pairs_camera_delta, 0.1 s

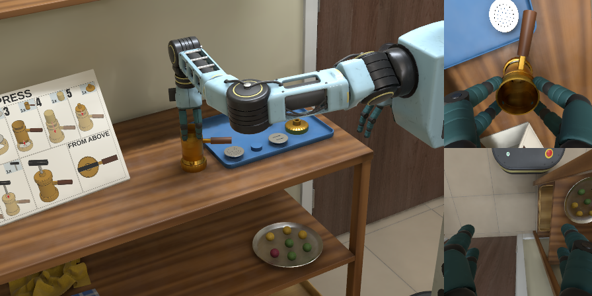R 480 -67 1967, 5 86 51, -91 25 -33, 112, tips 19 -66 131, 19 66 131, -19 66 131, -19 -66 131. L -81 -46 1717, 4 86 51, 11 51 -86, 38, tips 19 27 130, 19 -28 130, -19 -28 130, -19 27 130. Base. Camera 948, -5 -86 -51

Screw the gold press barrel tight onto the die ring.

R: position x=+1 y=+0 z=+0 rotation rx=+0.0 ry=+0.0 rz=+0.1 | L: position x=+1 y=+5 z=+3 rotation rx=+0.2 ry=+0.1 rz=+0.0 grip=-15 thumb thumb_x=-1 thumb_y=-22 thumb_z=-8 index index_x=+1 index_y=+36 index_z=-16 middle middle_x=+1 middle_y=+37 middle_z=-17 ring ring_x=+0 ring_y=-35 ring_z=-16 | base forward=+0 left=+0 turn_left=+0.0
